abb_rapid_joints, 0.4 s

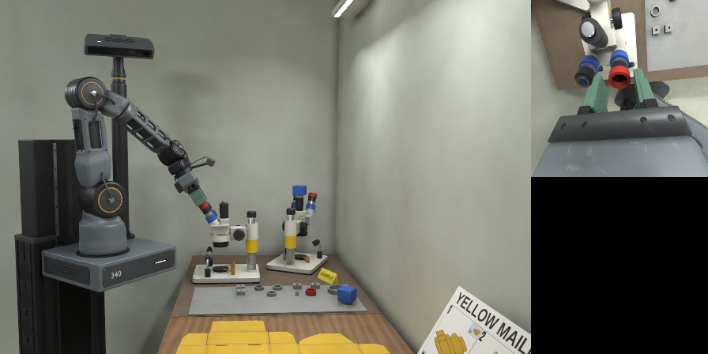R joints -78 -14 142 -36 32 65, 186 303 1083, 39 33 -86, 65 -76 0, 42. Torso joints 546. Base. Camera 1295 -915 1306, -56 82 -9, 82 57 1
MoveAbsJ [-77.7,-14.2,142.2,-36.4,31.8,65.0], vmax, fine, tool0;
g_MoveTo 42.3;
Set_torso [546.3];
Set_base [0.0,0.0,0.0];

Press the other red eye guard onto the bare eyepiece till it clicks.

MoveAbsJ [-71.0,-15.5,135.2,-23.2,39.2,47.7], vmax, fine, tool0;
g_MoveTo 45.3;
Set_base [-0.2,0.0,0.0];
